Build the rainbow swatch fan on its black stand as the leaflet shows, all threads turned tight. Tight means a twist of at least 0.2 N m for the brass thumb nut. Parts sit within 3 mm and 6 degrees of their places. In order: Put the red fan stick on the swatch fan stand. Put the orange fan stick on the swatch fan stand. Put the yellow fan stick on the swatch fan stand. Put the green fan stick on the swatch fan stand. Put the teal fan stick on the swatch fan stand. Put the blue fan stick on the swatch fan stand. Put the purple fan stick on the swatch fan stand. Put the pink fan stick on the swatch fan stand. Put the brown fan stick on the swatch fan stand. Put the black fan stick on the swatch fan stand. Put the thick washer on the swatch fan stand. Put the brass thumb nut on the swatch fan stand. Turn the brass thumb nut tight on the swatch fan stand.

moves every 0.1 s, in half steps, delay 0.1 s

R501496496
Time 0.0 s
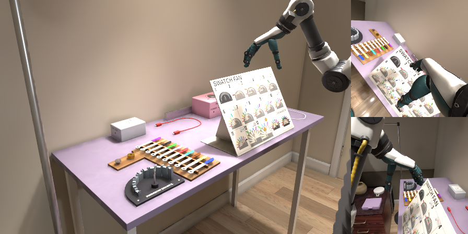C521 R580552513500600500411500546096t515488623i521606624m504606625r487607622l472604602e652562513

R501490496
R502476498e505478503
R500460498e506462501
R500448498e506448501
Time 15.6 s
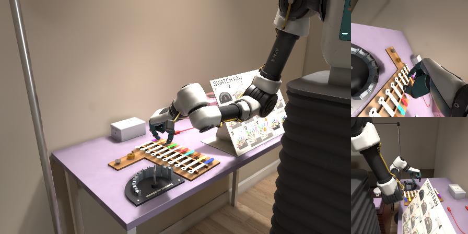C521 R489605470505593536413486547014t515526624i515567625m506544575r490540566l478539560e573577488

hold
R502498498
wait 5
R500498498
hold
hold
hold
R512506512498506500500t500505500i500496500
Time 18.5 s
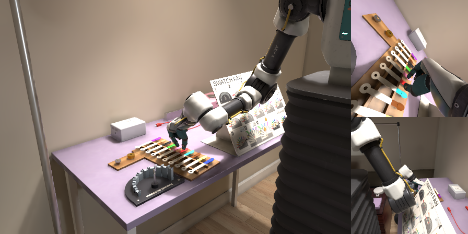C521 R503621489517596524427496569006t515532624i516562625m506544574r490540566l479539559e579572507

R502520498
R500512500
R502506498
hold
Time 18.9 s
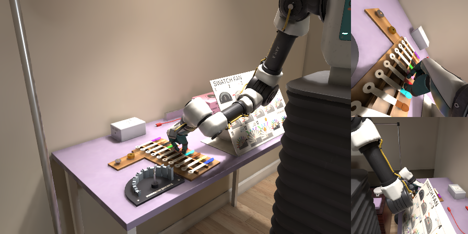C521 R504625489517595524427496569006t515532624i516562625m506544574r490540566l479539559e580573506

hold
R500498498
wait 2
Ri499500500
Rt501506500i500496500
Rt500506500
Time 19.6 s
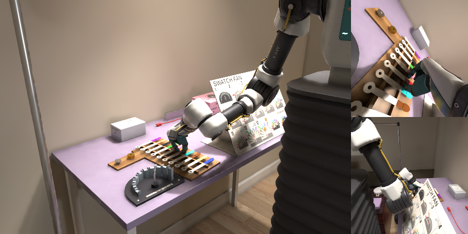C521 R504626489517595524427496569005t515532625i515561625m506544574r490540566l479539559e580573506

Ri500496500
Rt500501500i500499500
R500494498t501503499i501497499m500500499r500500499l500500499
R498478498m500500498r500500498l500500498
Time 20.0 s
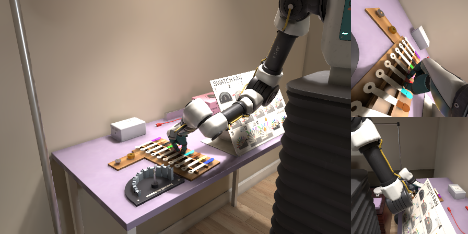C521 R504625489517595524427496569002t514535625i516560626m506544574r490540566l479539559e580573506

R491462497502502500500t501505499i501496499m500500497
R466460494506510497500i500496499r500500498
R435470487509516494500
R404476475513512494500
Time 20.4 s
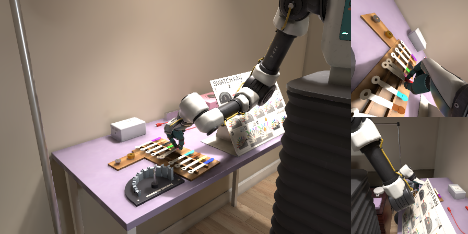C521 R498619488520594526431495572001t515536625i516559626m506544571r490540563l478539558e572573502

R390478463513500494500
R390478445508474497500
R402478432502448500500
R415478426498430500500
